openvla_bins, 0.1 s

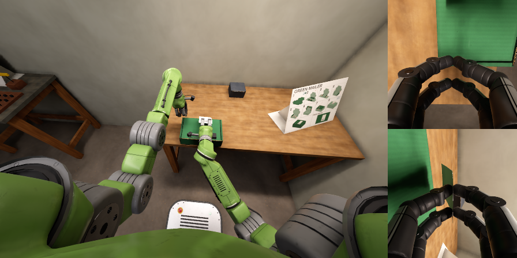R 67 -37 742, 8 -58 81, 3 -81 -58, 0, tips 18 -5 147, 18 7 147, -18 7 146, -18 -7 146. L -67 -94 806, 14 56 81, -9 83 -56, 0, tips 18 7 146, 18 -6 146, -18 -7 146, -18 6 146. Base. Camera 765, 0 -56 -83

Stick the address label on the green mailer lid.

127 135 136 126 128 128 0 128 128 128 128 128 128 128 128 128 128 128 128 139 130 128 127 125 130 0 128 128 128 128 128 128 128 128 128 128 128 128 128 128 128
